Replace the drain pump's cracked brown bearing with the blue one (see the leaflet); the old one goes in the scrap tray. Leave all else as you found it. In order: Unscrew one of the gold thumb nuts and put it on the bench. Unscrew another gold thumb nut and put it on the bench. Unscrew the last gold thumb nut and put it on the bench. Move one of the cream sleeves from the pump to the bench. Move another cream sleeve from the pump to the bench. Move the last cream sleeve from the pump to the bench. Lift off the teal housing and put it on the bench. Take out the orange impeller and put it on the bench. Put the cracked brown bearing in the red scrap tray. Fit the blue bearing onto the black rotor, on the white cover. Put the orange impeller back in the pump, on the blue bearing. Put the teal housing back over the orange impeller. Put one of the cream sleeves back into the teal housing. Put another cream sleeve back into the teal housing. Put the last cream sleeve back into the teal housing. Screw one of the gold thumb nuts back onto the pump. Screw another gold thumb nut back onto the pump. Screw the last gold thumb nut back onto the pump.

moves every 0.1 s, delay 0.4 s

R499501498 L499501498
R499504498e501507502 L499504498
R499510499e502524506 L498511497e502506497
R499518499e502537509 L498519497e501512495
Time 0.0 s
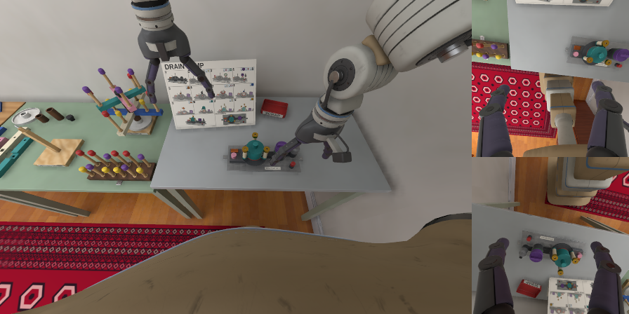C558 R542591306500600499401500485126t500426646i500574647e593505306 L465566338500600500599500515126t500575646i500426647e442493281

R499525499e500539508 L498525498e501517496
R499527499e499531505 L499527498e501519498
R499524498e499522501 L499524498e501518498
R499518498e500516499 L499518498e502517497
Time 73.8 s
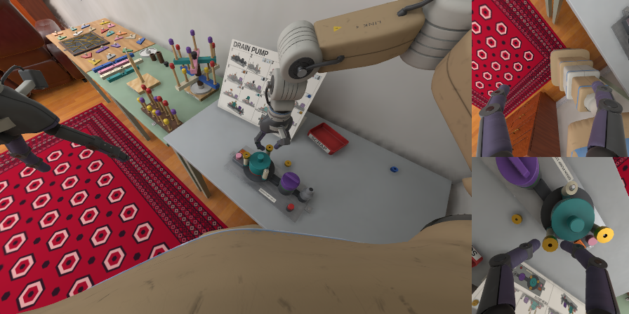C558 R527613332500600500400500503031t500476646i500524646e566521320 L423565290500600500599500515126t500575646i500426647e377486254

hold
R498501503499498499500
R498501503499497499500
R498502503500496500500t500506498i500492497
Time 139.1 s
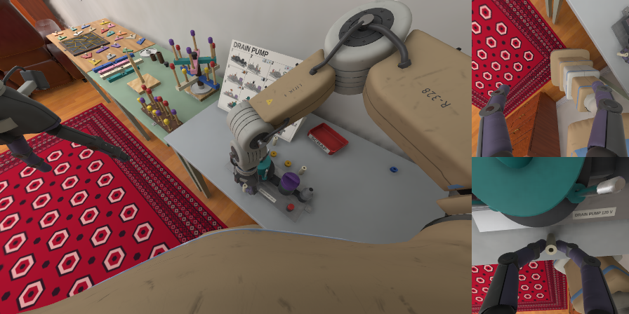C558 R505634304500600500565500424010t500488646i500514646e539532319 L423566290500600500599500515126t500575646i500426647e377487255

R499502502500502500500t500498500i500502500
R498500503t500496500i500504500
R498492503t500489500i500511500
R498482503t500488500i500512500
R499472504500502499500t500492500i500507500
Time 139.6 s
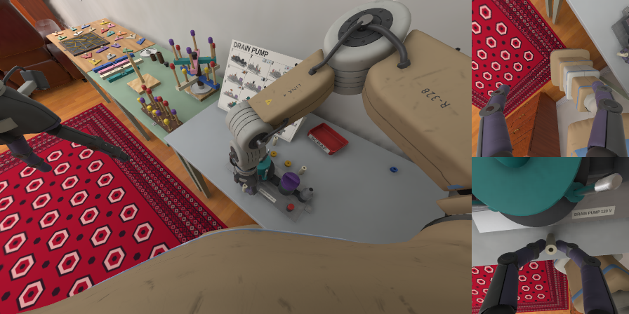C558 R505634304500600500564500423013t500486646i500515647e539532319 L423566290500600500599500515126t500575646i500426647e377487255

R501465508500506499500
R507462516500514500500
R513462523500522500500
R518470530500530500500
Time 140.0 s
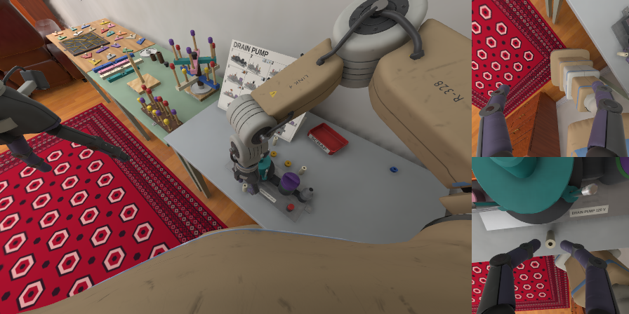C558 R505626304500600500563500422035t500474646i500526647e540526318 L423566290500600500599500515126t500575646i500426647e377487254

R522479535500536499500
R520495532499533499500
R516508527499527499500
R508516517500515499500e531507502
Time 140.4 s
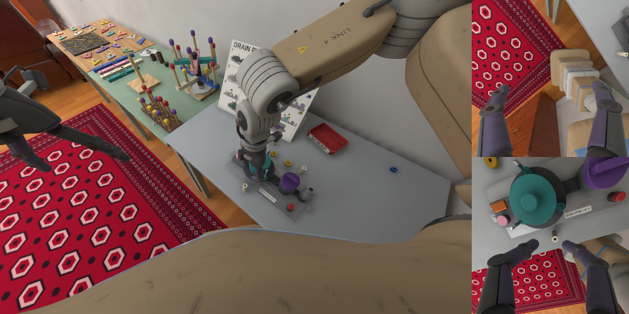C558 R511610313500600501535501406036t500474646i500526647e552515318 L424566291500600500599500515126t500575646i500426647e377487255

R501517508
R498514503
R499511502
R499508503500500500500
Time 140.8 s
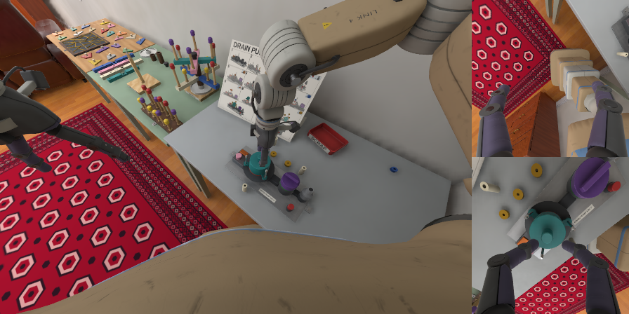C558 R518611322500600500497500400036t500474646i500526647e558516319 L423566290500600500599500515126t500575646i500426647e377487254

hold
hold
hold
hold
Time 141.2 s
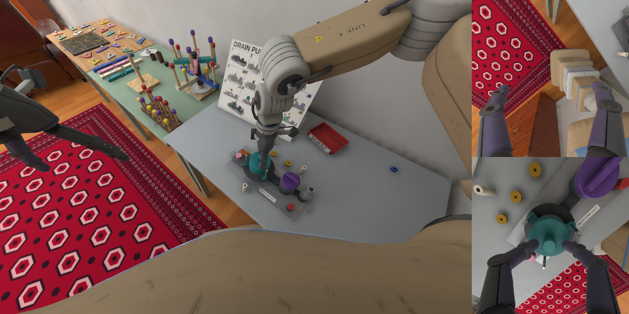C558 R519615323500600500497500400036t500474646i500526647e558519320 L423565290500600500599500515126t500575646i500426647e377486254

hold
R499501503500499500500t500505500i500495500
R499500504500498500500
R499500504500499500500i500495500
R499501503500501500500t500505500i500495500
Ri500495500
R498502503t500504500i500495500
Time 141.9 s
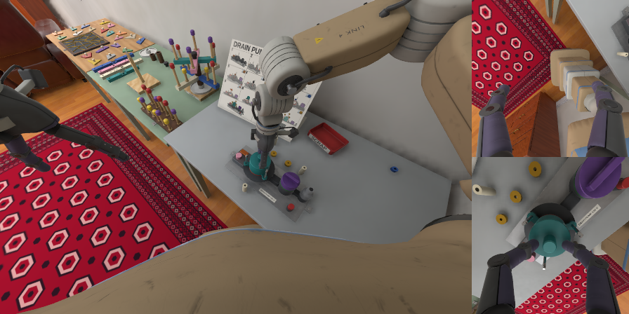C558 R519615323500600500498500400031t500476646i500524647e558519320 L423565290500600500599500515126t500575646i500426647e377486254

Rt500505500i500495500
Rt500504499i500494498
Rt500511495i500482492
R499501503t500518491i500472486
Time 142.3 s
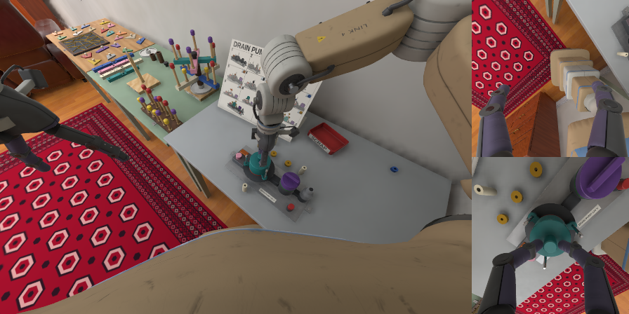C558 R519615323500600500498500400020t500482646i500518647e558519320 L423565290500600500599500515126t500575646i500426647e377486254

R499493503t500520490i500470484
R498484503t500520491i500470485
R498478502
R498474502
R498471503
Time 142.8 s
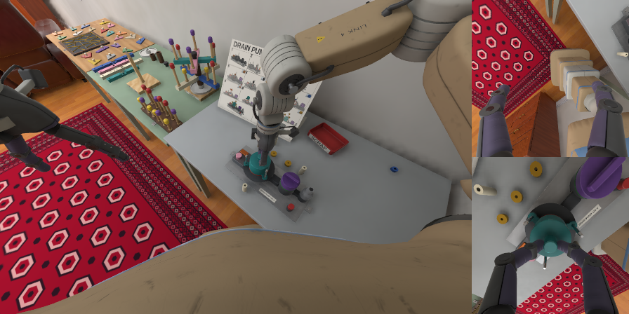C558 R519614323500600500498500400016t500484645i500516646e559518319 L423565290500600500599500515126t500575646i500426647e377486254

R501472504500501499500
R514477506500505499500
R528483509499508500500
R539492510499510500500e564495487
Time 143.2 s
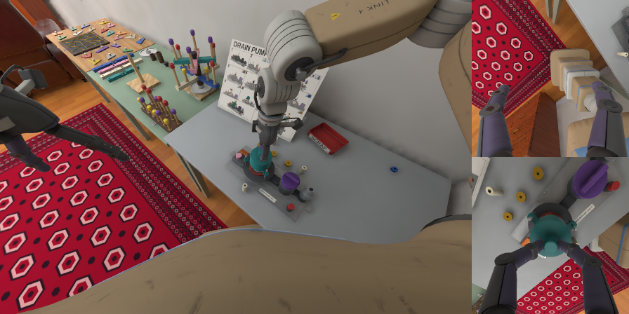C558 R519603323499600501498501400015t500484645i500516646e560510317 L423565290500600500599500515126t500575646i500426647e377486254

R546499511500513499500e567500485
R546505511500513499500e566506483
R546508512500513499500
R544511511499513499500
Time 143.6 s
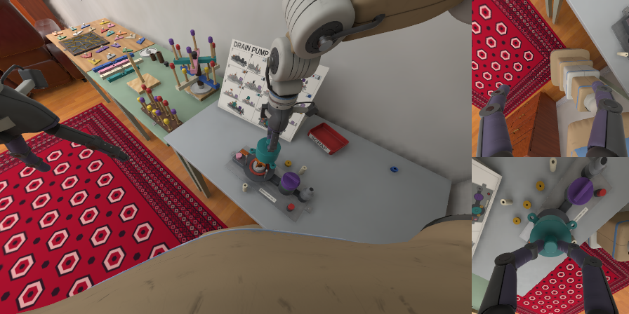C558 R527594325499600500489500401015t500484645i500516646e572506314 L423565290500600500599500515126t500575646i500426647e377486254

R544514511500512499500
R544518511500512499500
R542522510500512500500
R539526510500511500500
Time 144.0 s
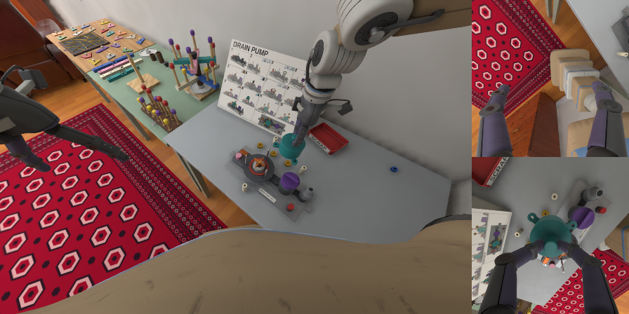C558 R548596329500600500470500405015t500484645i500516646e589508310 L423565290500600500599500515126t500575646i500426647e376487254

R535531509500510499500e539521477
R527534507500508499500e531522481
R519536506501505499500
R511530505501503499500
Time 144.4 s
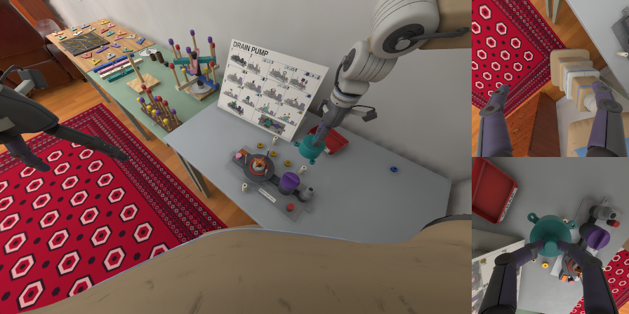C558 R567604332499600500453499412015t500484645i500516646e602516306 L423565290500600500599500515126t500575646i500426647e376487254

R504522504e522522486
R500511503
R499504502
hold
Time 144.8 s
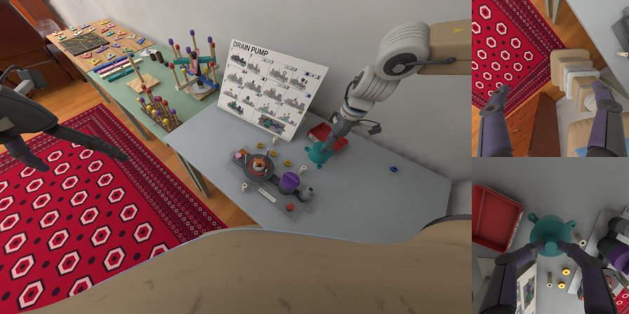C558 R578619334500600500445500417015t500484645i500516646e606524305 L423565290500600500599500515126t500575646i500426647e376487254

hold
hold
hold
R498500501
